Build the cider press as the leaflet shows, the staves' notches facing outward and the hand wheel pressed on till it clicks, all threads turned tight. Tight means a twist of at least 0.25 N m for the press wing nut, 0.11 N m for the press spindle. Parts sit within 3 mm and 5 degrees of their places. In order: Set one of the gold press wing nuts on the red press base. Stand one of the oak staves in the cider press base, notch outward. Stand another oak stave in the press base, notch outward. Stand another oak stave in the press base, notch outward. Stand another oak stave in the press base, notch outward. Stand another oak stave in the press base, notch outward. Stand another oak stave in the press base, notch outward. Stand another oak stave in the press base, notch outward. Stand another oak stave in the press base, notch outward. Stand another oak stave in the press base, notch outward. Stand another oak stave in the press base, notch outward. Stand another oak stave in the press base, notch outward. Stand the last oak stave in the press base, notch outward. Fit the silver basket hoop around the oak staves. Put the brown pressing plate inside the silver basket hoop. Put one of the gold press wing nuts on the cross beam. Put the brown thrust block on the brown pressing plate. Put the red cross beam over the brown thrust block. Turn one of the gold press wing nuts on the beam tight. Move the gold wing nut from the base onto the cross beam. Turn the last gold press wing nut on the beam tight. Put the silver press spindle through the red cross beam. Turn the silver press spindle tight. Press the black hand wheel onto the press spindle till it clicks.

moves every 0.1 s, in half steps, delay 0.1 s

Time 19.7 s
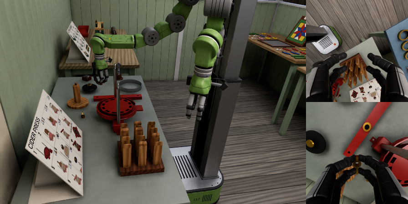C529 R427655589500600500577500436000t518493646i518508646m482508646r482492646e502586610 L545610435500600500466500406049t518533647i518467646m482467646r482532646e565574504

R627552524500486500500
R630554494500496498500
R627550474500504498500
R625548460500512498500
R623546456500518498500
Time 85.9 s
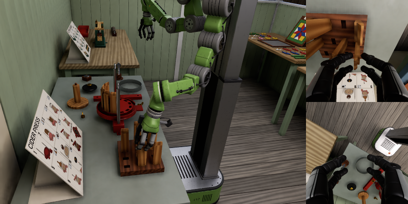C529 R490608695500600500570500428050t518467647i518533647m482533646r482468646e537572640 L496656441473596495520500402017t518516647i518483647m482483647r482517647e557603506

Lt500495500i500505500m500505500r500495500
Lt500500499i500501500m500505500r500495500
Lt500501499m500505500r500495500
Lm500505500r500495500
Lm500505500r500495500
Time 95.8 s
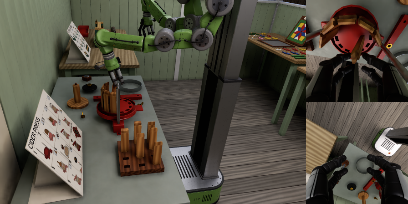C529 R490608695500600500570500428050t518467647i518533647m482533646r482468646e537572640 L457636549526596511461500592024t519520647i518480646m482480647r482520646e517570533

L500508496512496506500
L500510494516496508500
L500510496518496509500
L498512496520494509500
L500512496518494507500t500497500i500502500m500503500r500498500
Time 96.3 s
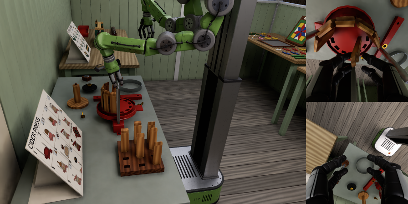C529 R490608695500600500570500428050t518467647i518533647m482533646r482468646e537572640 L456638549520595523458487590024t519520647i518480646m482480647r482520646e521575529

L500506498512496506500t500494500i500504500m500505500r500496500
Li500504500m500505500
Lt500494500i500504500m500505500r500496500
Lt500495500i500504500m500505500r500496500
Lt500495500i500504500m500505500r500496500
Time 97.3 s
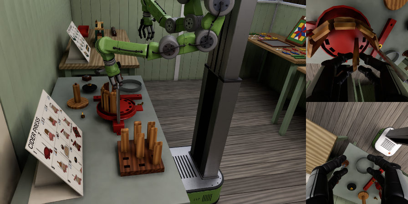C529 R490608695500600500570500428050t518467647i518533647m482533646r482468646e537572640 L455639549516594530457480588013t519512646i518483647m482492647r482510646e522577528

Lr500495500
Lt500497499i500506498m500506497r500495498
Lt500490496i500515494m500515492r500487493
Lt500484493i500523490m500523487r500479488
Lt500483492i500523489m500524486r500477487
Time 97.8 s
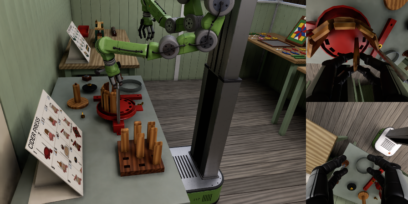C529 R490608695500600500570500428050t518467647i518533647m482533646r482468646e537572640 L455639549516594530457480588010t519512646i518486646m482495646r482507646e522577528

Lm500524486
L502498498
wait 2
L502494500
L502488502498500500500
L500486508496500498500
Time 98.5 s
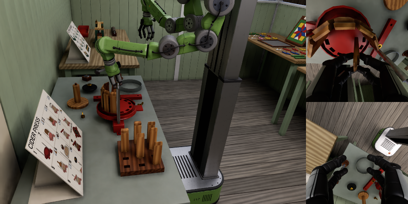C529 R490608695500600500570500428050t518467647i518533647m482533646r482468646e537572640 L455639549516594530457480588008t519511646i518486646m482496646r482506646e522577528

L496488516492500496500
L493490524488500494500
L491492532486500492500
L489496534486500492500
L489498534486500492500
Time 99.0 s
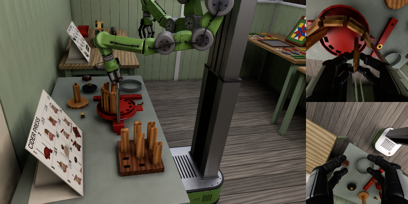C529 R490608695500600500570500428050t518467647i518533647m482533646r482468646e537572640 L453637555521595521456490589008t519511646i518486646m482496646r482506646e518573532

L493500530486498494500
L495502524488498496500
L498502512
L500500502
hold
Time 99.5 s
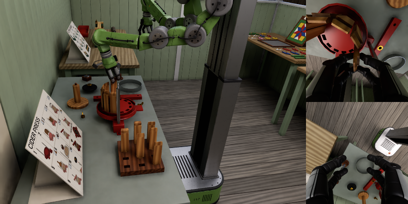C529 R490608695500600500570500428050t518467647i518533647m482533646r482468646e537572640 L451638561525596512455500589008t519511646i518486646m482496646r482506646e511569538

hold
hold
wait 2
L502498500
L500498502500502500500
L496498502
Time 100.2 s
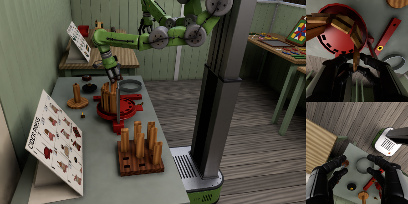C529 R490608695500600500570500428050t518467647i518533647m482533646r482468646e537572640 L451638561525596513455500589008t519511646i518486646m482496646r482506646e511569538

L494498504500502500500
L494498504500502500500
L496498504
L496498502500502502500
L496498502
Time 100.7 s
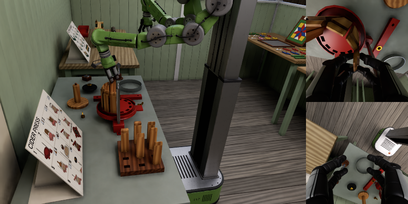C529 R490608695500600500570500428050t518467647i518533647m482533646r482468646e537572640 L449638562526596512457500590008t519511646i518486646m482496646r482506646e509567539

L496498502
L500502500500502500500
L502506498
L502508498
L502508498
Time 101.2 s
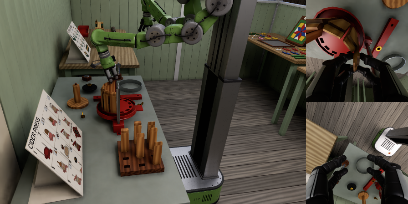C529 R490608695500600500570500428050t518467647i518533647m482533646r482468646e537572640 L448639563525596511458500591008t519511646i518486646m482496646r482506646e507566540

L504508498
L504510498
L506514498
L504498498
hold
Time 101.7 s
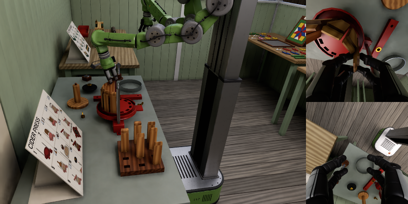C529 R490608695500600500570500428050t518467647i518533647m482533646r482468646e537572640 L448639563525596511458500591008t518510646i518486646m482496646r482506646e507567540

hold
hold
hold
hold
L504494498
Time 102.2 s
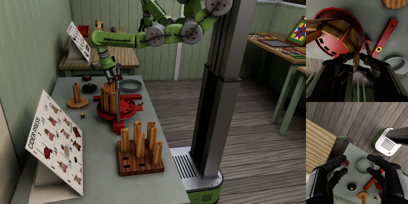C529 R490608695500600500570500428050t518467647i518533647m482533646r482468646e537572640 L448639563525596511458500591008t518510646i518486646m482496646r482506646e507567540

L502490498
L506488496500498500500
L516492492500496500500
L522496487500496500500
L520496487500496500500
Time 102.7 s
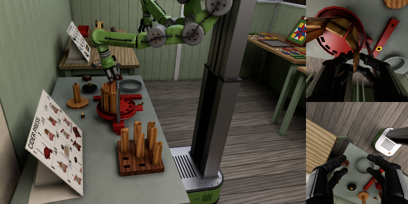C529 R490608695500600500570500428050t518467647i518533647m482533646r482468646e537572640 L449638562525596512456500590008t518510646i518486646m482496646r482506646e509567539

L514496492
hold
hold
hold
L502498500
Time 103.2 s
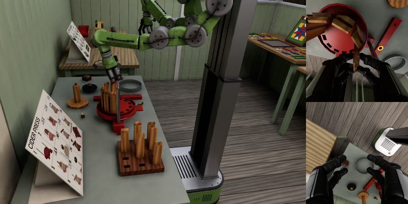C529 R490608695500600500570500428050t518467647i518533647m482533646r482468646e537572640 L451638560525596512455500589008t518510646i518486646m482496646r482506646e511569538

hold
hold
hold
L500498500
L498500502
L494500504
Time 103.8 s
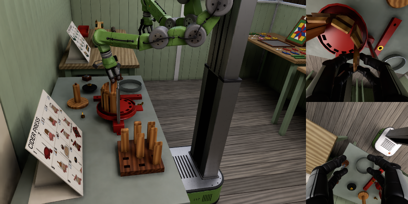C529 R490608695500600500570500428050t518467647i518533647m482533646r482468646e537572640 L451638561525596512455500589008t518510646i518486646m482496646r482506646e511569538

L494498504500502500500
L494498504
L494498502
L494498502502502502500
L494496504
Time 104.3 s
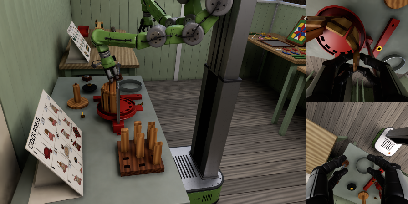C529 R490608695500600500570500428050t518467647i518533647m482533646r482468646e537572640 L449638562525596512456501590008t518510646i518486646m482496646r482506646e508567539

L496500502
L500502500
L502504498
hold
L504500498500500500500
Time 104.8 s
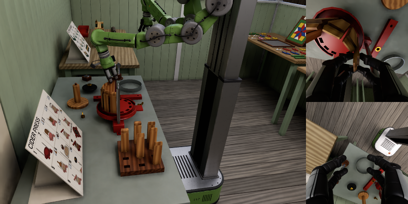C529 R490608695500600500570500428050t518467647i518533647m482533646r482468646e537572640 L448639563525596512457500590008t518510646i518486646m482496646r482506646e507567540

L504500500
L504502500
L502502498
L502502498
L502504498
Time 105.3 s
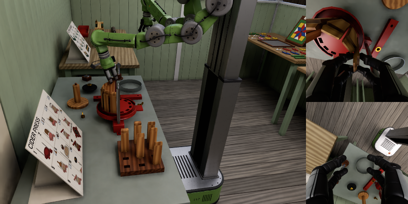C529 R490608695500600500570500428050t518467647i518533647m482533646r482468646e537572640 L448639563525596512457500590008t518510646i518486646m482496646r482506646e507567540

L504506498
L504510498
L504514498
L504498498
Lt500484492i500521491
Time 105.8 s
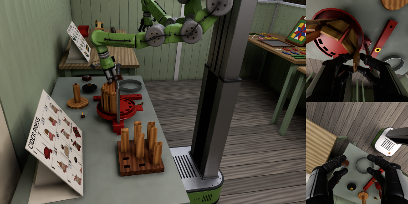C529 R490608695500600500570500428050t518467647i518533647m482533646r482468646e537572640 L447640563524596512457500590008t518510646i518487645m482496646r482506646e506567540

hold
hold
hold
hold
L504494498
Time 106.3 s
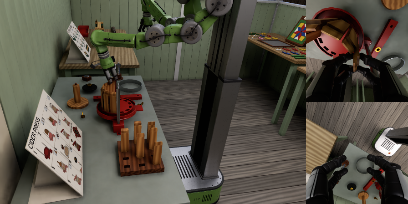C529 R490608695500600500570500428050t518467647i518533647m482533646r482468646e537572640 L447639563525596512457500590008t518510646i518486646m482496646r482506646e507567540

L502490498
L508490494
L516492490500498500500
L522496487
L522494487500496500500
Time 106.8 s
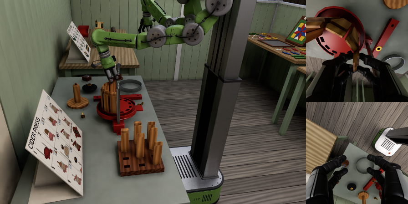C529 R490608695500600500570500428050t518467647i518533647m482533646r482468646e537572640 L449638562525596512456500590008t518510646i518486646m482496646r482506646e508567539

hold
L508498496
hold
hold
hold
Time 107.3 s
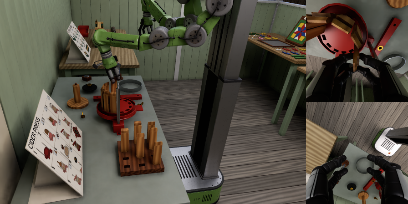C529 R490608695500600500570500428050t518467647i518533647m482533646r482468646e537572640 L451638560525596513455500589008t518510646i518486646m482496646r482506646e511569538

hold
hold
L502498500
L498500504500502500500
L494500506
L494498506500502500500
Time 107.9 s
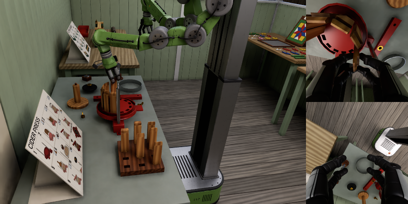C529 R490608695500600500570500428050t518467647i518533647m482533646r482468646e537572640 L451638561525596512455500589008t518510646i518486646m482496646r482506646e511569538

L496500506
L494498506500502502500
L496500504
L500500500
L504504498
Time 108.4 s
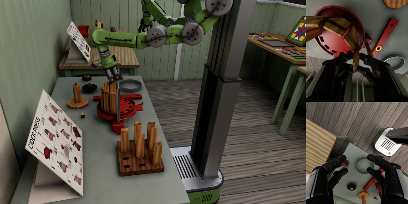C529 R490608695500600500570500428050t518467647i518533647m482533646r482468646e537572640 L449638563525596512457500590008t518510646i518486646m482496646r482506646e508567540

L502502498
hold
L502500498
L504502498
L504504498
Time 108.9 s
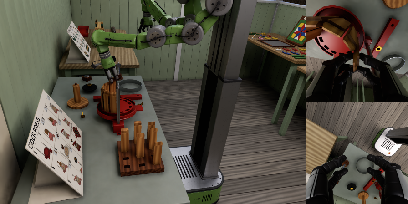C529 R490608695500600500570500428050t518467647i518533647m482533646r482468646e537572640 L449639563525596512457500590008t518510646i518486646m482496646r482506646e508567540

hold
L502502500
L502504500
L502506498
L502506498
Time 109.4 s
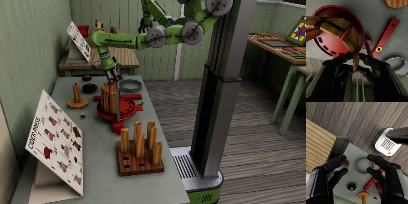C529 R490608695500600500570500428050t518467647i518533647m482533646r482468646e537572640 L449641563525596512457500590008t518510646i518486646m482496646r482506646e508568540

L502508498
L504508498
L504508498
L504508498
L502508498
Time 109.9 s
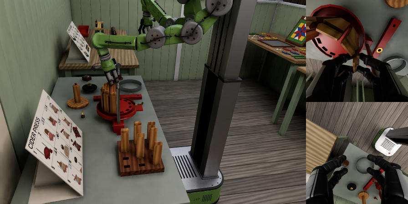C529 R490608695500600500570500428050t518467647i518533647m482533646r482468646e537572640 L449643563525596512457500590008t518510646i518486646m482496646r482506646e508569540

L502506498
hold
L504500500
hold
hold
